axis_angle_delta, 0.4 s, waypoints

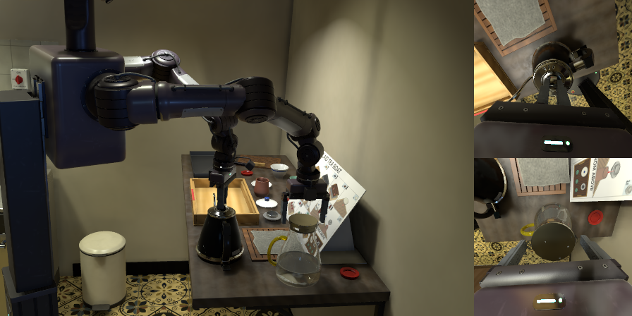R 617 -265 1053, 0 0 -100, 92 -39 0, 110. L 476 -28 1034, 1 0 -100, -80 -61 -1, 13. Base. Camera -252 -1192 1640, 53 79 -31, 84 -54 6

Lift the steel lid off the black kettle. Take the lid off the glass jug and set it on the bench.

right position: -0.1 0.0 -0.1; rotation: 0.87 0.39 -0.29 0.1; gripper: 4.8
left position: -0.1 -0.1 0.1; rotation: -0.47 -0.87 -0.14 0.2; gripper: 0.0
base: 0.0 0.0 0.0
